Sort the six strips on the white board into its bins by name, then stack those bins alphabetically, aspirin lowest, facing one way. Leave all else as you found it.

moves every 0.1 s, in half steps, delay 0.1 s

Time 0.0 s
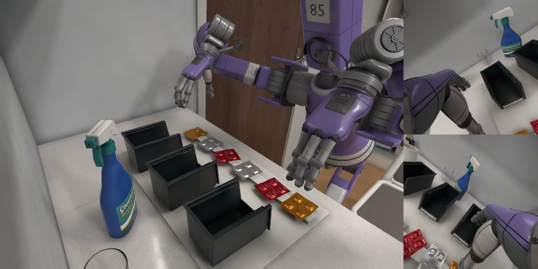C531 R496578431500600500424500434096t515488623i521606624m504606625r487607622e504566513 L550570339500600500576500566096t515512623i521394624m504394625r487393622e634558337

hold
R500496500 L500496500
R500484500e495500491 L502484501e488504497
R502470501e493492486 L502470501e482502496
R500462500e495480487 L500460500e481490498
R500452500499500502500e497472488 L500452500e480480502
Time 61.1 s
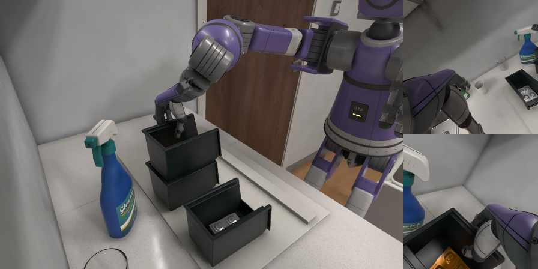C531 R480580385498600501421498561031t515524624i521571626m505569625r488567621e524531441 L565534318500600500576500565096t515512623i521394624m504394625r487393622e637536322

R500486500
R500462500
R501448498
R503448499
R503454497e511466494
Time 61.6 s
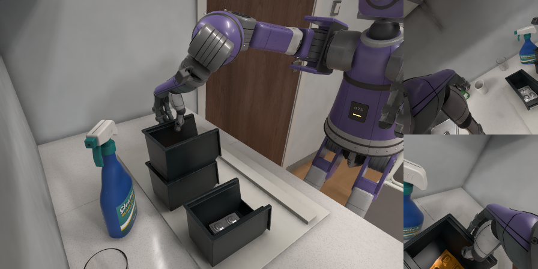C531 R480573385498600500421498561033t515523625i521570626m504570625r488571621e525528441 L565533318500600500576500565096t515512623i521394624m504394625r487393622e637536322

R505462493e513468490
R511470485499500502500e515472487
R517484475498502506500e516478479
R531492459495504507500e519486471
R545496441492506509500
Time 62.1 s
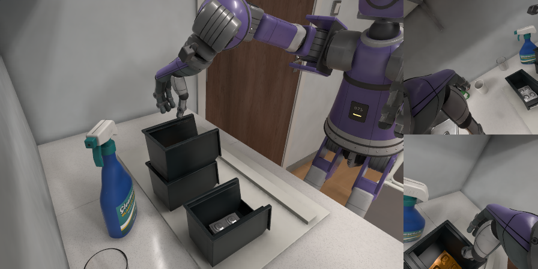C531 R483564381496600500421497562033t515523625i521570626m504570625r488571621e528520437 L565534318500600500576500565096t515512623i521394624m504394625r487393622e637536322

R556502426492506509500
R560500422491506511500
R561502420489506510500
R558502421489506510500
R552508431492506509500
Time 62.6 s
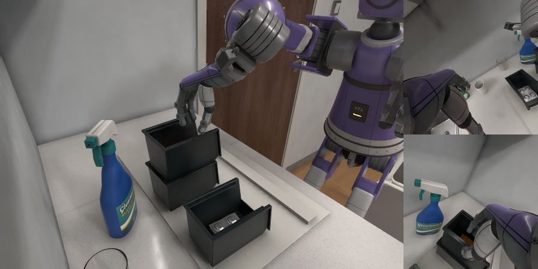C531 R497564362487599492425495566033t515523625i521570626m504570625r488571621e537521423 L565534318500600500576500565096t515512623i521394624m504394625r487393622e637536322

R544520445492504509500
R529538463493504506500e517534470
R513558480e503546484
R504576491e494550493
R502578496e490548498
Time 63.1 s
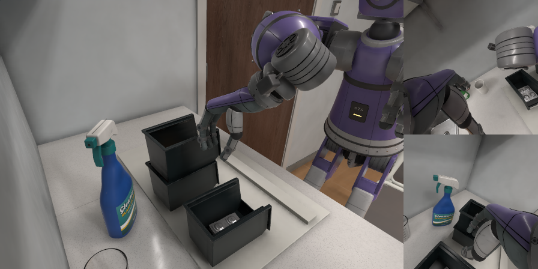C531 R507572349480597486428495570033t515523625i521570626m504570625r488571621e545528412 L565534318500600500576500565096t515512623i521394624m504394625r487393622e637536322

R500570500e490542502
R500552500e494532504
R500532500
R502522501
R500510500
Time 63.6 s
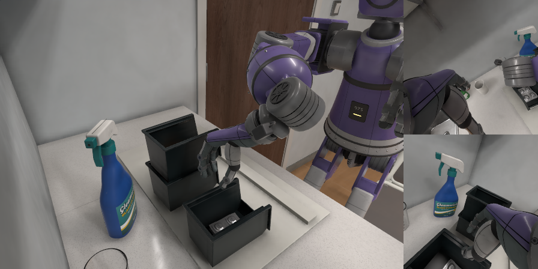C531 R507588349480597486428495570033t515523625i521570626m504570625r488571621e544538412 L565534318500600500576500565096t515512623i521394624m504394625r487393622e637536322

hold
hold
hold
R500520500
R500542500
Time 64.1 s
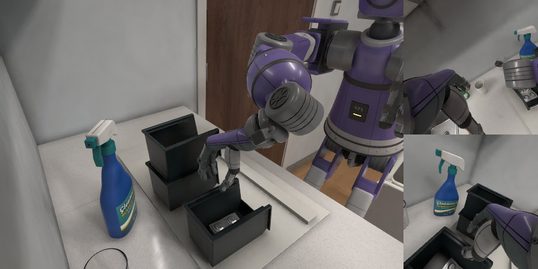C531 R507589349480597486428495570033t515523625i521570626m504570625r488571621e543539412 L565534318500600500576500565096t515512623i521394624m504394625r487393622e637536322

R500552500
R500550500t500503500i500497500m500498500r500497500e500538500
R500540500t500506499i500497499m500499500e500536500
R500530500t501513497i500493498m500497499e503522499
R500514500t500502500i500498500m499500500
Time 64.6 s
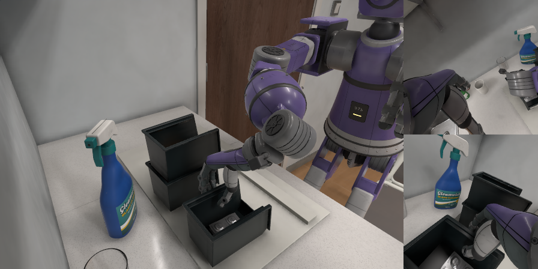C531 R507602349480597486428495570027t515527624i521568625m504569625r488568621e544547411 L565534318500600500576500565096t515512623i521394624m504394625r487393622e637536322

R500504500t500506499i500496500m500498500
Rt499494502i500502501m500499501
Rt500499501i500499501r500498500
Rt500501501i500497500m500495500r500495500
Rt500504500i500495500m500495500
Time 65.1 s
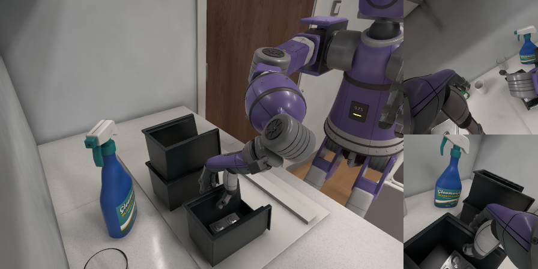C531 R507603349480597486428495570022t515529624i521565626m504567626r488567621e544548411 L565534318500600500576500565096t515512623i521394624m504394625r487393622e637536322

Rt500505500i500494500m500495500r500495500
Rt500505500i500495500m500495500r500495500
Rt500504500i500495500m500495500r500495500
Rt500505500i500494500m500495500r500495500
Rt500505500i500495500m500495500r500495500
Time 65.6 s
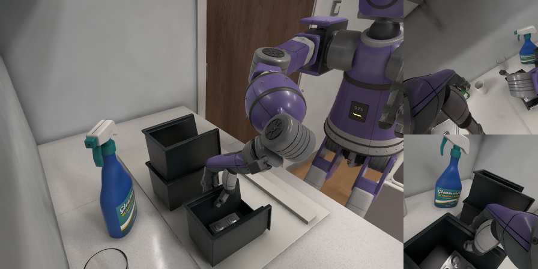C531 R507603349480597486428495570007t515536624i521557626m504559625r488559622e544548411 L565534318500600500576500565096t515512623i521394624m504394625r487393622e637536322

Rt500505500i500499500m500495500r500495500
Rt500502500m500494500r500495500
Rt500508497i499493498m500498499r500493500
Rt502523489i499483493m500495496r500495500
Rt505536480i498475488m501492494
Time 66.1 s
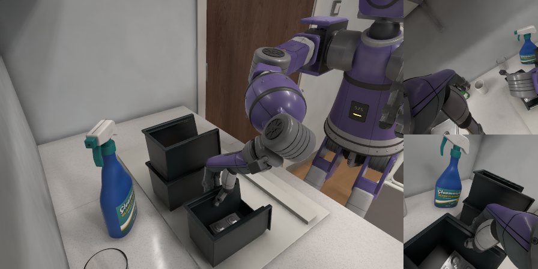C531 R507603349480597486428495570000t515540624i521555626m504553625r487550622e544548411 L565534318500600500576500565096t515512623i521394624m504394625r487393622e637536322

Rt505539477i498474486m501490494r501494497
Rr502492496
hold
Ri498474486r501494497
hold
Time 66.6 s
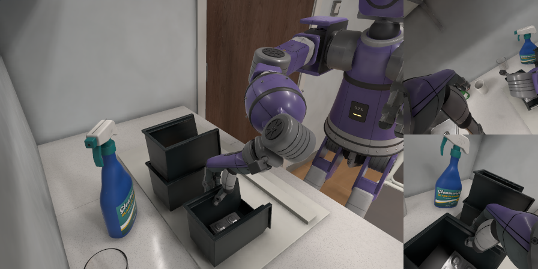C531 R507603349480597486428495570000t516542624i521554626m505552624r488548621e544548411 L565534318500600500576500565096t515512623i521394624m504394625r487393622e637536322

hold
R500480500
R499458502
R495430507
R493414510500498500500
R493400512
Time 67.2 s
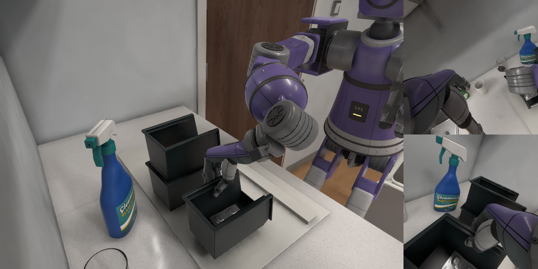C531 R506595349480597486428495569000t516542624i521554626m505551624r487548621e543543412 L565534318500600500576500565096t515512623i521394624m504394625r487393622e637536322

R493396510m500492496r501494497
R493396512
R489398515e504436515
R483404525e501432522
R473412536500498500500e493436532
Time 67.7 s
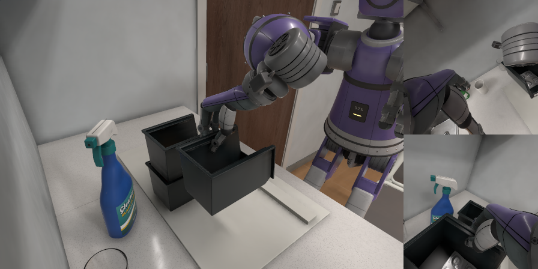C531 R504567352480597486428495569000t516542624i521554626m504551624r487548621e541527416 L565534318500600500576500565096t515512623i521394624m504394625r487393622e637536322

R462428551e480444552
R453446567500496500500e469450567 Le500498500
R447470577500494500500e463458580
R443488582e465468585
R445492576500496500500
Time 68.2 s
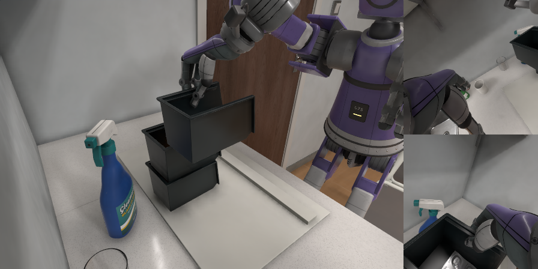C531 R493551367480597486425495566000t516542624i521554626m504551624r487548621e535513431 L565534318500600500576500565096t515512623i521394624m504394625r487393622e637536322

R454500565501496498500
R465500550
R473500536
R484500521
R493498512500500500500t504537478i498473486m501493497r502493497
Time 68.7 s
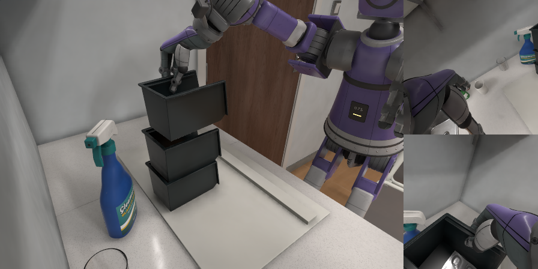C531 R482550383481597485424495565000t516542624i521554626m504551624r487548621e529510447 L565534318500600500576500565096t515512623i521394624m504394625r487393622e637536322

R498498506
hold
Ri498473485r502495497
hold
R500502500
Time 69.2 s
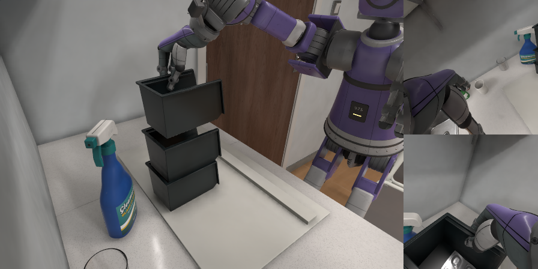C531 R481550385481597485424495565000t516542624i521554626m505551624r487548622e528510448 L565534318500600500576500565096t515512623i521394624m504394625r487393622e637536322

R500510500499500502500r501493496
R499518502498500504500
R499520502
R500518500
R501514498
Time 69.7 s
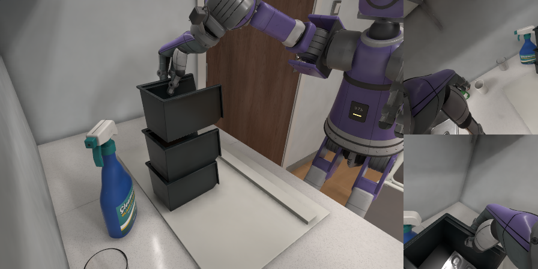C531 R481553385480597485424494565000t516541624i521553626m505551624r488548621e527512449 L565534318500600500576500565096t515512623i521394624m504394625r487393622e637536322

R500510500
R500508500
R500506500
hold
hold
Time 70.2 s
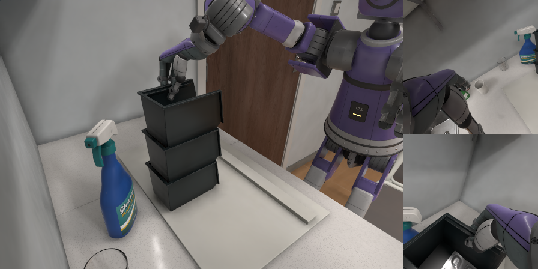C531 R481556385479597485424494565000t516541624i521553626m505551624r488548621e527513449 L565534318500600500576500565096t515512623i521394624m504394625r487393622e637536322

Rt501520491i499486494m500497498r501496498
Rt500499500i500499500m500499500r500499500
Ri500501500m500501500r500501500
Rt500499500i499502500m500502500r500502500
Rt500499500i499502500m500503500r500503500
Rt500498500i500502500m500503500r500503500
Rt499491500i500509499m500509500r500511500
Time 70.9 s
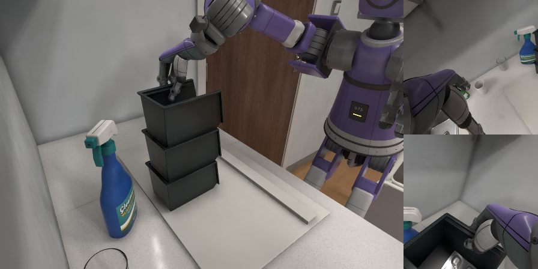C531 R481556385480597485424494565002t516538624i521556626m505554624r488550621e527513449 L565534318500600500576500565096t515512623i521394624m504394625r487393622e637536322

Rt499486500i500513499m500514500r500515500
Rt499487500i500513500m499514501
Rr500511500
Ri500503500r500507500
hold
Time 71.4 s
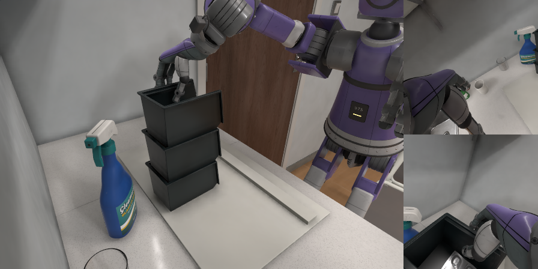C531 R481556385480597485424494565031t515524624i521570626m504570625r487568621e527513449 L565534318500600500576500565096t515512623i521394624m504394625r487393622e637536322

hold
hold
R500486500
R500460500
R504442502
R508438506
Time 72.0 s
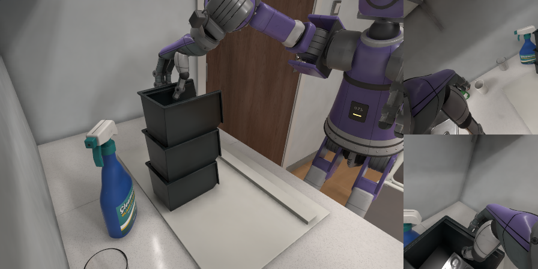C531 R480552385480597485424494565032t515523624i521571625m504570625r487571621e528511449 L565534318500600500576500565096t515512623i521394624m504394625r487393622e637536322

R518446514500494500500
R531462524501486498500
R540474533503482497500
R546482535503480497500
R543492532503482497500t500494500i500505500m500506500r500506500
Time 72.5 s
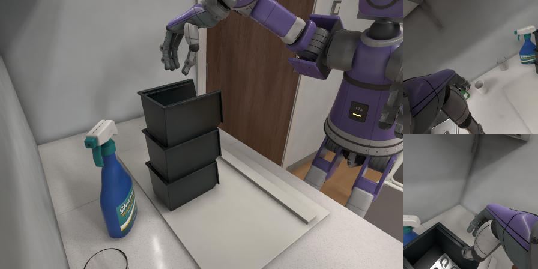C531 R487539390482597484419494558032t515523624i521571625m504570625r487571621e529505457 L565534318500600500576500565096t515512623i521394624m504394625r487393622e637536322

R536496527502484496500t500489500i500511500m500512500r500512500
R532500522502488496500t500486500i500514500m500514500r500514500
R528504521503490497500
R533510525503488497500
R540514528503484497500
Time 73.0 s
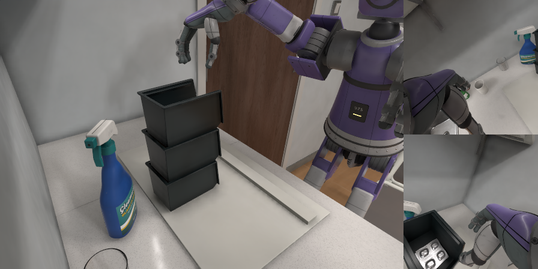C531 R497539397486598484411495546059t515510624i521584625m504584625r487584622e528505468 L565534318500600500576500565096t515512623i521394624m504394625r487393622e637536322

R548520536503478497500m500501500e499506552
R554524541503476497500e501508557
R552524540503478497500
R543520532503484497500
R527512518503490497500
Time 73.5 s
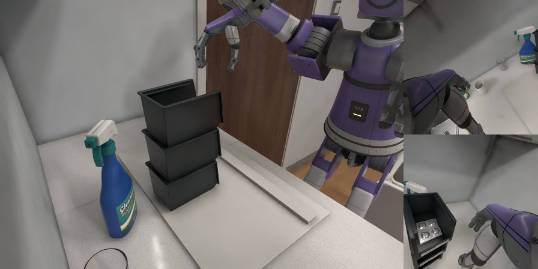C531 R510544407491598484404495528062t515508624i521585625m504586625r487586621e528507482 L565534318500600500576500565096t515512623i521394624m504394625r487393622e637536322

R510506507
R502502501501498498500
hold
hold
hold
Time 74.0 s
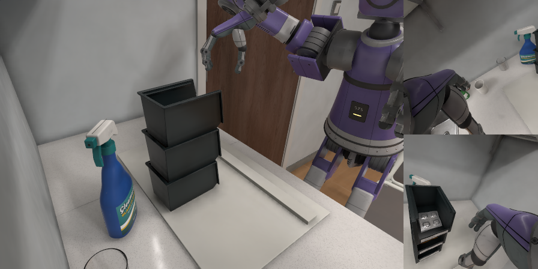C531 R514546410493599485403496523062t515508624i521585625m504586625r487586621e528508485 L565534318500600500576500565096t515512623i521394624m504394625r487393622e637536322

hold
hold
hold
hold
hold
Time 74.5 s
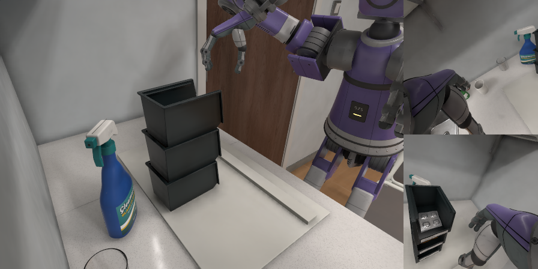C531 R514546410493599485403496523062t515508624i521585625m504586625r487586621e528508485 L565534318500600500576500565096t515512623i521394624m504394625r487393622e637536322

hold
hold
hold
hold
hold
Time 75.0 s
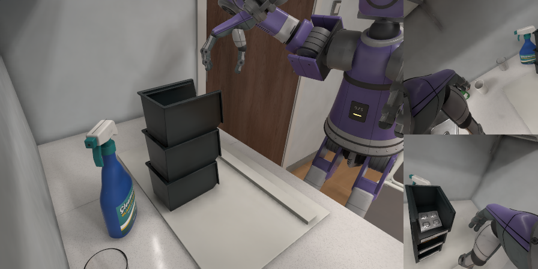C531 R514546410493599485403496523062t515508624i521585625m504586625r487586621e528508485 L565534318500600500576500565096t515512623i521394624m504394625r487393622e637536322

done
